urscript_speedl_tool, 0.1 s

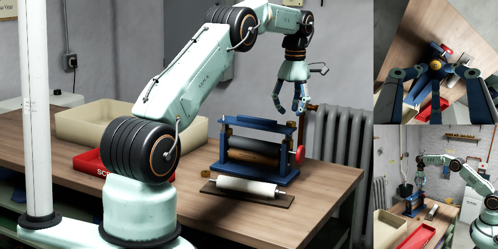R 311 420 1477, 0 100 -1, -46 0 -89, 37, tips 0 -27 147, 23 13 146, -23 13 146. Base. Camera 638, 0 30 95, 100 0 0

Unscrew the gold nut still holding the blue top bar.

speedl(in_tool([-0.001, -0.002, 0.013, 0.00, 0.00, 0.00]), a=5)
rq_move(189)
set_thumb([0.000, 0.000, 0.000])
set_index([0.000, 0.000, 0.000])
set_middle([0.000, 0.000, 0.000])
set_base([0.000, 0.000, 0.00])
